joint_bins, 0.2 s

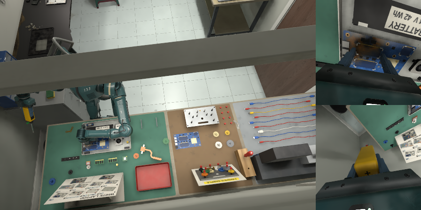R joints 116 76 -67 139 97 -105 70, 336 -289 350, 58 -8 -81, 14 99 0, 42. L joints 74 26 -89 107 -105 89 -83, 395 56 39, 0 0 -100, -28 96 0, 72. Torso joints 382. Base. Camera 650 662 1529, -39 -10 -92, -16 99 -3

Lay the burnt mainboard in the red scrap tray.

128 128 128 128 128 128 128 74 138 134 137 132 141 137 124 144 128 128 128 128
